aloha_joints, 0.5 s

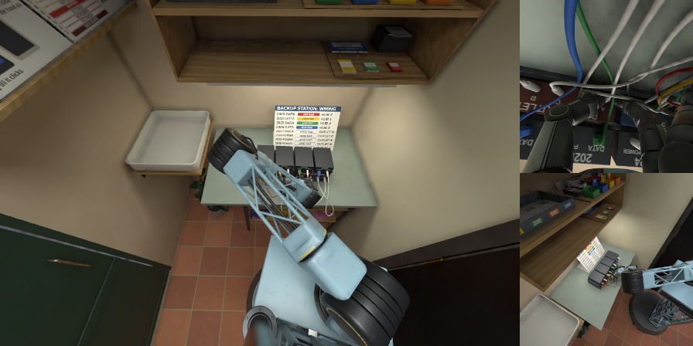R joints -59 80 -40 131 -5 -66 -46, 633 166 43, 72 21 -66, -37 93 -10, 5, tips 0 -13 173, 30 125 157, 0 16 177, -30 119 160. Torso joints 701. Base. Camera 7 223 1000, 53 16 -83, 28 -96 0
[-1.035, 1.389, -0.691, 2.290, -0.093, -1.161, -0.796, 0.03, 0.000, -0.013, 0.173, 0.030, 0.125, 0.157, 0.000, 0.016, 0.177, -0.030, 0.119, 0.160, 0.701, 0.000, 0.000, 0.000]

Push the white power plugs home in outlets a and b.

[-1.041, 1.389, -0.698, 2.269, -0.078, -1.127, -0.801, 0.00, 0.000, 0.005, 0.163, 0.030, 0.125, 0.157, 0.000, -0.007, 0.167, -0.030, 0.116, 0.162, 0.701, 0.000, 0.000, 0.000]
